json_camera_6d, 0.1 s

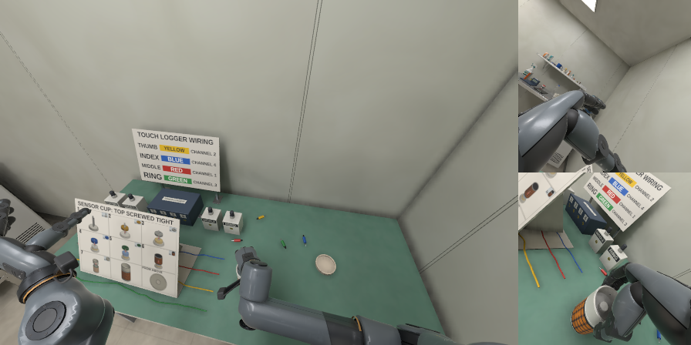R -51 338 653, 0 75 66, -27 -63 73, 57, tips 9 8 123, 27 80 124, 6 83 124, -14 42 57. L -433 79 383, -25 -60 76, 90 15 42, 96, tips 17 13 122, 29 -106 123, 6 -107 125, -18 -107 121. Base. Camera 778, 0 -76 -65
{"right": {"position": [-0.051, 0.338, 0.653], "rotation": [-0.963, 0.179, -0.204, -0.271, -0.633, 0.725], "gripper": 0.057, "thumb": [0.009, 0.008, 0.123], "index": [0.027, 0.080, 0.124], "middle": [0.006, 0.083, 0.124], "ring": [-0.014, 0.042, 0.057]}, "left": {"position": [-0.433, 0.079, 0.383], "rotation": [0.364, -0.783, -0.504, 0.897, 0.150, 0.415], "gripper": 0.096, "thumb": [0.017, 0.013, 0.122], "index": [0.029, -0.106, 0.123], "middle": [0.006, -0.107, 0.125], "ring": [-0.018, -0.107, 0.121]}, "base": [0.000, 0.000, 0.000]}

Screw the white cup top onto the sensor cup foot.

{"right": {"position": [-0.051, 0.338, 0.654], "rotation": [-0.962, 0.180, -0.205, -0.273, -0.632, 0.725], "gripper": 0.042, "thumb": [0.018, 0.040, 0.118], "index": [0.026, 0.066, 0.123], "middle": [0.006, 0.067, 0.121], "ring": [-0.013, 0.043, 0.057]}, "left": {"position": [-0.433, 0.078, 0.385], "rotation": [0.364, -0.784, -0.503, 0.897, 0.150, 0.415], "gripper": 0.096, "thumb": [0.017, 0.013, 0.122], "index": [0.029, -0.106, 0.124], "middle": [0.006, -0.107, 0.125], "ring": [-0.018, -0.107, 0.121]}, "base": [0.000, 0.000, 0.000]}
